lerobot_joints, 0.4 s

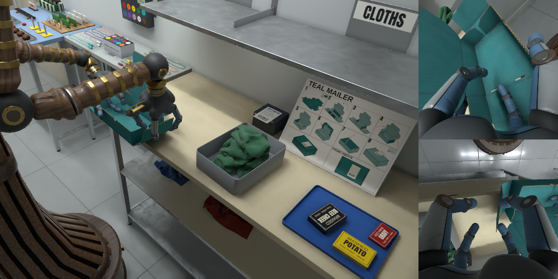R joints -24 -20 31 113 23 -88 -47, 429 -290 1011, 14 21 -97, 71 66 24, 76, tips 0 -47 179, 47 0 179, 0 48 179, -48 0 179. L joints -4 -1 12 67 60 -80 -21, 497 58 923, 8 -85 -52, -99 -10 0, 176, tips 0 117 177, 15 0 179, -2 -78 179, -47 0 179. Torso joints 744. Base. Camera -185 -1101 1733, 59 53 -61, 69 -72 4
{"right_j1.pos": -24.3, "right_j2.pos": -20.4, "right_j3.pos": 31.0, "right_j4.pos": 112.7, "right_j5.pos": 23.0, "right_j6.pos": -87.9, "right_j7.pos": -47.3, "right_grip.pos": 39, "right_thumb_x.pos": 0.0, "right_thumb_y.pos": -47.4, "right_thumb_z.pos": 178.9, "right_index_x.pos": 47.4, "right_index_y.pos": -0.2, "right_index_z.pos": 178.9, "right_middle_x.pos": -0.2, "right_middle_y.pos": 47.8, "right_middle_z.pos": 179.0, "right_ring_x.pos": -47.7, "right_ring_y.pos": -0.1, "right_ring_z.pos": 179.2, "left_j1.pos": -3.7, "left_j2.pos": -0.9, "left_j3.pos": 11.7, "left_j4.pos": 67.2, "left_j5.pos": 60.3, "left_j6.pos": -79.9, "left_j7.pos": -21.4, "left_grip.pos": 90, "left_thumb_x.pos": 0.0, "left_thumb_y.pos": 117.4, "left_thumb_z.pos": 176.8, "left_index_x.pos": 14.9, "left_index_y.pos": 0.0, "left_index_z.pos": 179.1, "left_middle_x.pos": -2.1, "left_middle_y.pos": -78.4, "left_middle_z.pos": 179.2, "left_ring_x.pos": -47.2, "left_ring_y.pos": -0.5, "left_ring_z.pos": 178.6, "t1.pos": 744.3, "forward.pos": 0.0, "left.pos": 0.0, "turn_left.pos": 0.0}

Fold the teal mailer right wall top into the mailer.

{"right_j1.pos": -23.7, "right_j2.pos": -18.9, "right_j3.pos": 33.9, "right_j4.pos": 109.9, "right_j5.pos": 23.4, "right_j6.pos": -85.4, "right_j7.pos": -51.5, "right_grip.pos": 39, "right_thumb_x.pos": 0.0, "right_thumb_y.pos": -47.5, "right_thumb_z.pos": 178.9, "right_index_x.pos": 47.5, "right_index_y.pos": -0.2, "right_index_z.pos": 178.9, "right_middle_x.pos": -0.2, "right_middle_y.pos": 47.9, "right_middle_z.pos": 178.9, "right_ring_x.pos": -47.5, "right_ring_y.pos": -0.2, "right_ring_z.pos": 179.2, "left_j1.pos": -3.4, "left_j2.pos": -0.3, "left_j3.pos": 12.0, "left_j4.pos": 65.0, "left_j5.pos": 61.5, "left_j6.pos": -80.0, "left_j7.pos": -23.3, "left_grip.pos": 83, "left_thumb_x.pos": 0.0, "left_thumb_y.pos": 116.5, "left_thumb_z.pos": 177.3, "left_index_x.pos": 14.7, "left_index_y.pos": 0.0, "left_index_z.pos": 178.5, "left_middle_x.pos": -3.0, "left_middle_y.pos": -73.2, "left_middle_z.pos": 179.1, "left_ring_x.pos": -64.5, "left_ring_y.pos": -2.3, "left_ring_z.pos": 181.0, "t1.pos": 743.8, "forward.pos": 0.0, "left.pos": 0.0, "turn_left.pos": 0.0}
